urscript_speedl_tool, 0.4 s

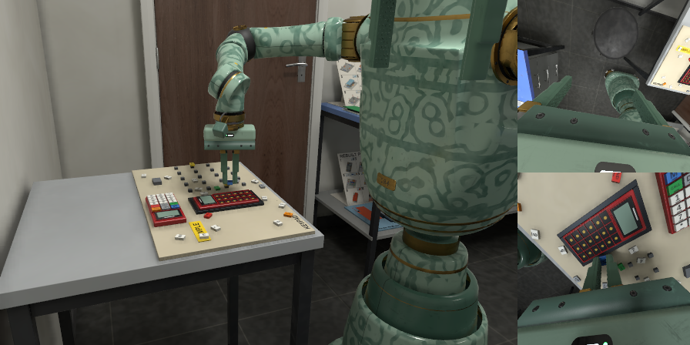R -60 319 883, 0 100 1, -100 0 -7, 11. L 151 22 394, 0 100 0, -38 0 93, 110. Base. Camera 372, 1 33 95, 100 -2 0

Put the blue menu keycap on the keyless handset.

speedl(in_tool([0.133, 0.046, 0.018, -0.01, 0.00, -0.63]), a=5) # right
rq_move(235) # right
speedl(in_tool([0.000, 0.000, 0.000, 0.00, 0.00, 0.00]), a=5) # left
rq_move(0) # left
set_base([0.000, 0.000, 0.000])
